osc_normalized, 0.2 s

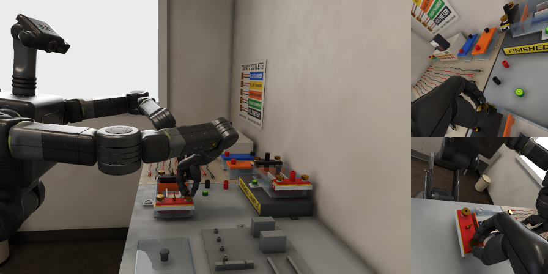R 535 -113 93, 0 1 -100, -74 68 1, 11, tips 15 34 124, 24 60 125, 6 60 125, -10 40 66, -22 39 59. L 539 130 95, 1 1 -100, -66 -75 -1, 11, tips 15 -33 124, 23 -60 126, 6 -59 124, -10 -40 66, -22 -40 59. Base. Camera 452 -1005 442, 14 97 -19, 99 -14 3

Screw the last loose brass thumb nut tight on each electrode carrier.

[-0.006, -0.002, -0.001, 0.002, 0.004, -0.613, 0.75, 0.000, 0.000, 0.000, 0.000, 0.000, 0.000, 0.000, 0.000, 0.000, 0.000, 0.000, 0.000, 0.000, 0.000, 0.000, -0.002, 0.000, -0.002, -0.005, 0.000, -0.610, 0.76, 0.000, 0.000, 0.000, 0.000, 0.000, 0.000, 0.000, 0.000, 0.000, 0.000, 0.000, 0.000, 0.000, 0.000, 0.000, 0.000, 0.000, 0.000]
